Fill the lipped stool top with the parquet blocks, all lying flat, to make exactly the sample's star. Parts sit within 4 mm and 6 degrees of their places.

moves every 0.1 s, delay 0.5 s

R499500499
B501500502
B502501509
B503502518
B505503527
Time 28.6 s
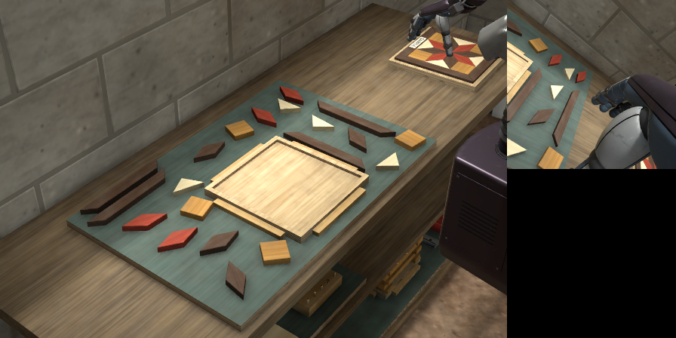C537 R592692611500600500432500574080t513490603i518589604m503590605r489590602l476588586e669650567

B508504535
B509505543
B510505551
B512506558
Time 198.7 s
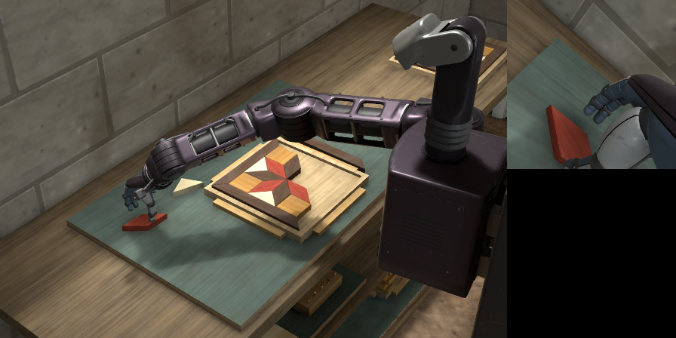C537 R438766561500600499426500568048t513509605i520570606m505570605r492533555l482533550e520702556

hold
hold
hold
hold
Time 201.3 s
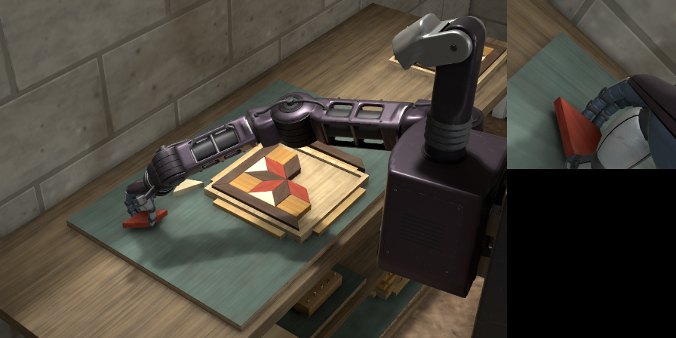C537 R438767561500600500426500568035t513513604i520560606m505561605r492534551l482533546e520704555

R554493518500499500500e544488541
R554495518500498499500e544489535
R554496519r499501499l500501499
R555498519
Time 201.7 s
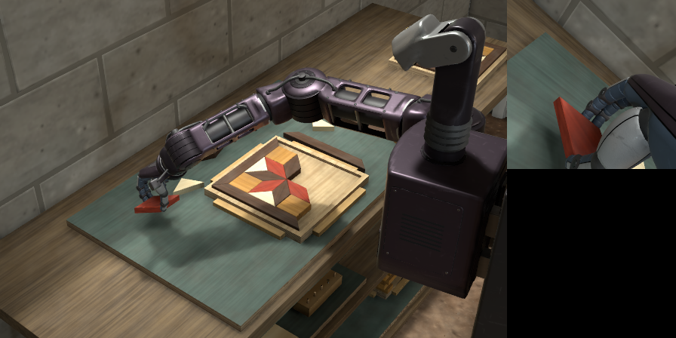C537 R447759564499600501426499567035t513513604i520560606m505561605r492534549l482534544e525696566

R554500519500499499500
R554501519500498499500
R554501519e558499517
R554502519500499500500e558499512
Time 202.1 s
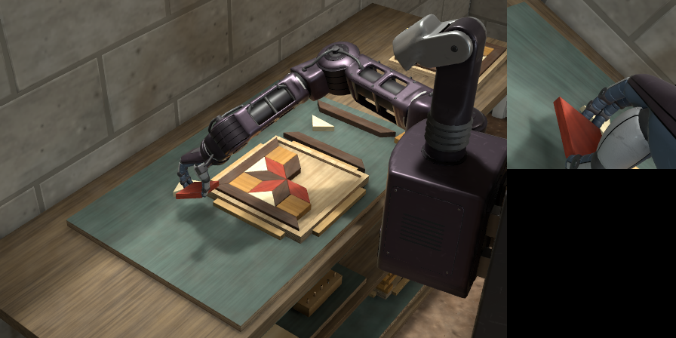C537 R469756573499600501425499566035t513513604i520560606m505561605r492535548l482535544e543691583

R554504518500499500500
R553505518500498499500
R554506519
R549507517
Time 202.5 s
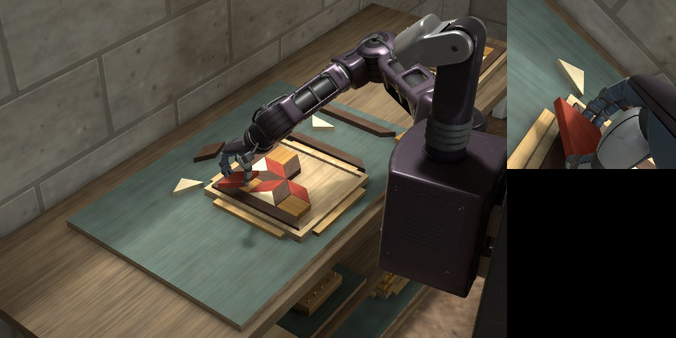C537 R491756581499600501423499564035t513513604i520560606m505561605r491535547l482535543e564690594

R541507514500499500500
R531507510
R522507506
R512505503500500499500
